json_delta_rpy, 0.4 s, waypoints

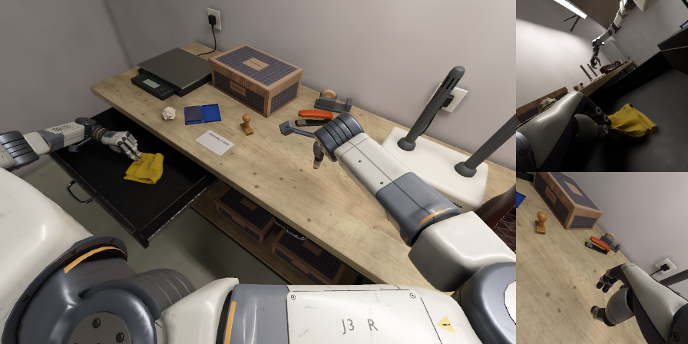R 566 -333 1033, 9 1 -100, 99 7 9, 34, tips 15 22 125, 24 71 125, 6 71 125, -10 40 66, -21 39 60. L 507 343 798, 5 -66 -75, -7 74 -66, 0, tips 15 -40 126, 24 -48 125, 7 -51 126, -10 -40 58, -22 -41 52. Base. Camera 82 -337 1510, 60 22 -77, 38 -92 3

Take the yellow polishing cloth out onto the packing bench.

{"right": {"position": {"x": 0.2, "y": -0.7, "z": -1.1}, "rotation": {"roll": -0.2, "pitch": 0.0, "yaw": -0.6}, "thumb": {"thumb_x": 0.7, "thumb_y": 0.2, "thumb_z": 0.4}, "index": {"index_x": 0.2, "index_y": 0.0, "index_z": 0.0}, "middle": {"middle_x": 0.4, "middle_y": -0.8, "middle_z": 0.0}, "ring": {"ring_x": -0.1, "ring_y": 0.1, "ring_z": -0.7}, "little": {"little_x": 0.2, "little_y": 0.0, "little_z": 0.0}}, "left": {"position": {"x": 2.4, "y": -12.0, "z": 33.4}, "rotation": {"roll": 5.1, "pitch": 0.1, "yaw": 2.1}, "thumb": {"thumb_x": 0.9, "thumb_y": -16.8, "thumb_z": -5.8}, "index": {"index_x": -2.8, "index_y": 6.7, "index_z": -2.9}, "middle": {"middle_x": -1.3, "middle_y": 8.5, "middle_z": -4.7}, "ring": {"ring_x": 0.0, "ring_y": -1.8, "ring_z": -1.6}, "little": {"little_x": 0.2, "little_y": -0.5, "little_z": -1.0}}, "base": {"forward": -0.2, "left": -0.7, "turn_left": 0.0}}
